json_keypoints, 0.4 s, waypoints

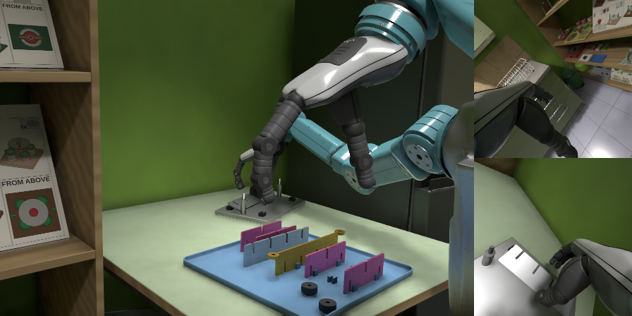R 173 -849 61, 0 0 -100, 56 -83 0, 59, tips 15 9 124, 21 82 125, 4 84 125. L 542 6 294, 0 0 -100, -100 0 0, 96, tips 15 12 123, 21 -106 124, 4 -106 125. Base. Camera 809 391 400, -42 -89 -18, -91 42 3
{"right": {"points": [173.1, -849.4, 181.4, 150.7, -816.3, 61.6, 195.1, -881.5, 61.2], "thumb": [15.3, 9.1, 124.4], "index": [20.9, 82.3, 125.5], "middle": [4.1, 83.7, 125.2]}, "left": {"points": [542.6, 5.2, 414.2, 484.2, 5.6, 294.4, 600.2, 5.6, 294.0], "thumb": [15.2, 12.0, 123.1], "index": [21.2, -105.7, 124.2], "middle": [4.1, -106.2, 125.3]}, "base": [0.0, 0.0, 0.000]}

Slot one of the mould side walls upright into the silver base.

{"right": {"points": [173.3, -849.4, 167.6, 153.1, -819.7, 47.7, 192.9, -878.2, 47.4], "thumb": [15.8, 15.3, 124.4], "index": [20.9, 77.6, 125.5], "middle": [4.1, 80.7, 125.2]}, "base": [0.0, 0.0, 0.001]}
